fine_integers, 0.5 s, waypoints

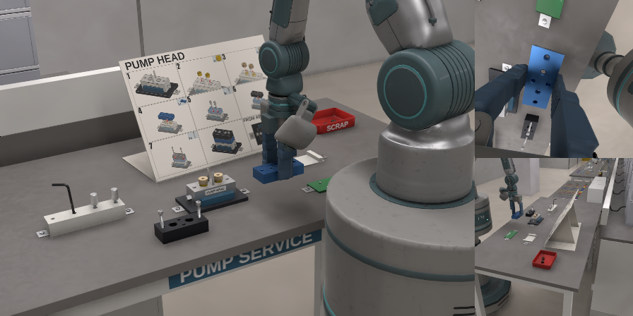R 367 118 87, 1 0 -100, -98 -20 -1, 44. Base. Camera -852 577 675, 88 -26 -39, -30 -95 -3
36700,11785,8664,-24324,19802,-46,4375,0,0,0

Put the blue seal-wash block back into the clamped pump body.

41317,20120,11847,-24349,19811,-28,3328,7,-1,-4
